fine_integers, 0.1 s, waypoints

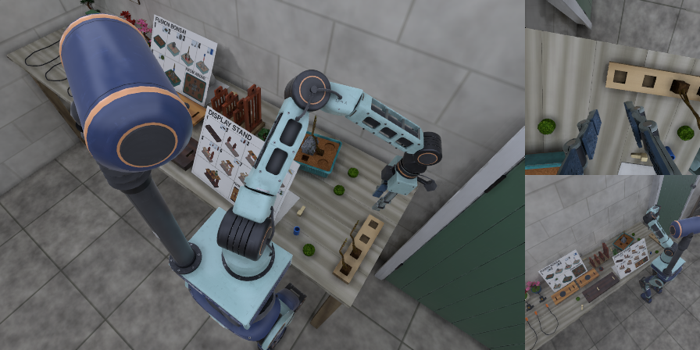R 448 -230 147, -5 13 -99, -93 -38 0, 41. Base. Camera -183 -208 1026, 46 33 -82, 58 -82 -1
44794,-23030,14710,-25337,17064,1733,4112,0,0,0

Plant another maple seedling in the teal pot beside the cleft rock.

36907,-26598,14317,-22479,20190,1918,4112,0,0,0
